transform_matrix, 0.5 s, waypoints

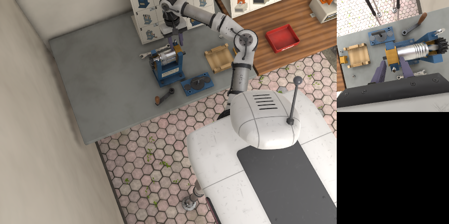R 745 2 198, -38 1 -92, 1 100 0, 38. Base. Camera -7 351 1587, 31 -12 -94, -39 -92 -1
matrix: -0.925 0.011 -0.381 0.745 0.008 1.000 0.008 0.002 0.381 0.004 -0.925 0.198; gripper: 0.038
base: 0.000 0.000 0.000

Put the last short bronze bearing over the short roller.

matrix: -0.968 0.028 -0.251 0.701 0.025 1.000 0.015 -0.050 0.251 0.009 -0.968 0.245; gripper: 0.049
